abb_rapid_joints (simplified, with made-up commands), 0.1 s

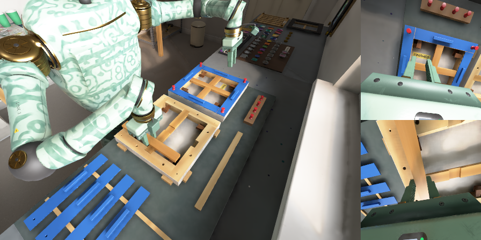R joints 75 34 -62 115 129 -141 -52, 449 -143 84, -1 0 -100, 1 100 0, 29. L joints 96 67 -74 105 120 -112 73, 523 368 163, 22 0 -98, -1 -100 0, 26. Torso joints 255. Base. Camera 720 -350 562, -36 54 -76, 82 57 1
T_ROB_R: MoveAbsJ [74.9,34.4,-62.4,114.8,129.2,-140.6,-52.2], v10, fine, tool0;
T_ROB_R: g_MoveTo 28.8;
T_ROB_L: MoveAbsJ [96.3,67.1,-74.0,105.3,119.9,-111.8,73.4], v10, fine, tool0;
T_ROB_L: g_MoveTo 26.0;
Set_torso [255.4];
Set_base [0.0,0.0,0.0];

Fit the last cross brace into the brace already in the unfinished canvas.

T_ROB_R: MoveAbsJ [77.7,23.9,-65.5,107.9,127.0,-140.4,-48.3], v500, fine, tool0;
T_ROB_R: g_MoveTo 0.0;
T_ROB_L: MoveAbsJ [96.5,67.1,-73.9,105.4,120.1,-112.0,73.4], v10, fine, tool0;
Set_torso [254.2];
